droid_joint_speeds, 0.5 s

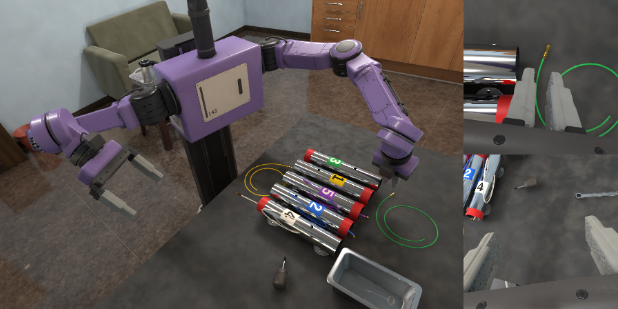R joints 100 111 109 123 93 86 -44, 411 -393 308, 58 40 -71, 57 -82 0, 94. L joints 99 22 70 59 59 110 96, 629 220 88, -3 27 -96, 99 10 0, 16. Torso joints 695. Base. Camera 881 -415 737, -67 36 -65, 56 82 -13

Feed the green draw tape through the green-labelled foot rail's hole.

[0.00, 0.00, 0.00, 0.00, 0.00, 0.00, 0.00, 0.00, -0.17, -0.02, 0.01, -0.07, -0.02, -0.18, 0.04, 0.82, 0.000, 0.000, 0.000, 0.000]
